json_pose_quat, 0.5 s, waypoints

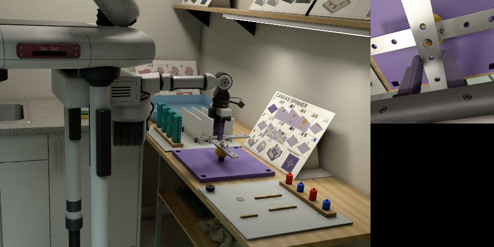R 718 247 131, 0 0 -100, -11 -99 0, 30. Base. Camera -192 -1187 644, 45 85 -27, 89 -45 6
{"arm": {"position": [0.718, 0.247, 0.131], "rotation": [0.000, 0.999, -0.054, -0.001], "gripper": 0.030}, "base": [0.000, 0.000, 0.000]}

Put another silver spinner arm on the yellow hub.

{"arm": {"position": [0.718, 0.242, 0.118], "rotation": [-0.004, 1.000, 0.010, 0.002], "gripper": 0.000}}
